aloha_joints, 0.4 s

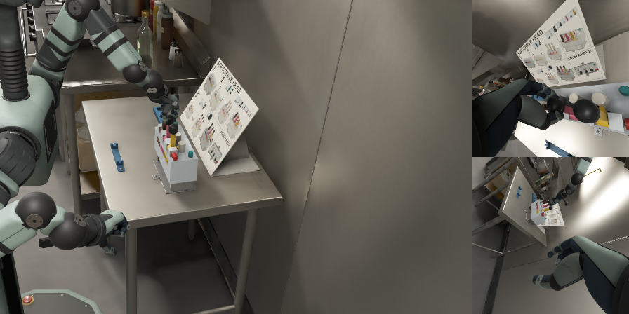R joints 129 104 90 112 83 -42 -139, 340 -384 1118, 34 17 -93, 30 91 28, 28, tips 13 11 104, 13 67 106, 5 37 62, -8 34 55. L joints 158 -4 21 121 45 -23 57, 452 226 1080, -1 1 -100, -49 -87 0, 19, tips 13 -24 104, 24 -55 105, 9 -56 105, -9 -34 51. Torso joints 765. Base. Camera 434 -1265 1954, 14 82 -56, 99 -10 10
[2.760, -0.065, 0.369, 2.112, 0.792, -0.400, 1.000, 0.23, 0.013, -0.024, 0.104, 0.024, -0.055, 0.105, 0.009, -0.056, 0.105, -0.009, -0.034, 0.051, 2.247, 1.821, 1.576, 1.958, 1.453, -0.741, -2.419, 0.35, 0.013, 0.011, 0.104, 0.013, 0.067, 0.106, 0.005, 0.037, 0.062, -0.008, 0.034, 0.055, 0.765, 0.000, 0.000, 0.000]

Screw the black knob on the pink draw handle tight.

[2.899, 0.286, 0.234, 2.309, 0.477, 0.030, 0.090, 0.06, 0.015, -0.045, 0.097, 0.018, -0.045, 0.102, 0.004, -0.044, 0.101, -0.009, -0.035, 0.048, 2.247, 1.819, 1.575, 1.956, 1.452, -0.740, -2.419, 0.36, 0.012, 0.011, 0.104, 0.013, 0.067, 0.105, 0.005, 0.037, 0.061, -0.008, 0.034, 0.055, 0.765, 0.000, 0.000, 0.000]
